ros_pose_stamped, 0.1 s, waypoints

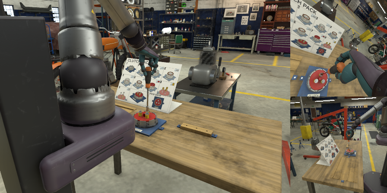R 529 171 264, 0 1 -100, 98 -21 0, 23, tips 7 27 123, 25 63 125, 6 67 126, -10 43 56, -22 42 51. Base. Camera -222 -419 489, 73 59 -34, 63 -78 0
pose: {position: {x: 0.5290, y: 0.1711, z: 0.2637}, orientation: {x: -0.778, y: -0.628, z: -0.003, w: 0.003}}
gripper: {position: 0.0228}
thumb: {thumb_x: 0.0071, thumb_y: 0.0274, thumb_z: 0.1233}
index: {index_x: 0.0250, index_y: 0.0635, index_z: 0.1247}
middle: {middle_x: 0.0060, middle_y: 0.0671, middle_z: 0.1256}
ring: {ring_x: -0.0101, ring_y: 0.0430, ring_z: 0.0560}
little: {little_x: -0.0218, little_y: 0.0417, little_z: 0.0511}
base: {forward: 0.0000, left: 0.0000, turn_left: 0.000}

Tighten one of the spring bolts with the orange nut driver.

pose: {position: {x: 0.5294, y: 0.1708, z: 0.2647}, orientation: {x: -0.782, y: -0.624, z: -0.002, w: 0.003}}
gripper: {position: 0.0091}
thumb: {thumb_x: 0.0102, thumb_y: 0.0315, thumb_z: 0.1229}
index: {index_x: 0.0241, index_y: 0.0620, index_z: 0.1242}
middle: {middle_x: 0.0057, middle_y: 0.0647, middle_z: 0.1250}
ring: {ring_x: -0.0102, ring_y: 0.0433, ring_z: 0.0558}
little: {little_x: -0.0212, little_y: 0.0410, little_z: 0.0513}
base: {forward: 0.0000, left: 0.0004, turn_left: 0.000}
